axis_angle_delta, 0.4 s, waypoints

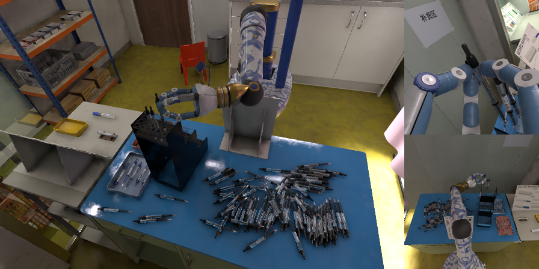R 685 -74 452, 58 -81 6, -44 -38 -82, 7, tips 0 -7 147, 16 10 147, -8 3 146. Base. Camera 1076 251 858, -60 -33 -73, -41 91 -7

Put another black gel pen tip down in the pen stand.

position: 0.4 0.0 -1.3; rotation: -0.58 -0.54 0.61 0.3; gripper: 0.0; thumb: 0.0 0.6 -0.3; index: -0.8 -0.7 -0.4; middle: 0.8 -0.1 -0.4
base: 0.0 0.0 0.0
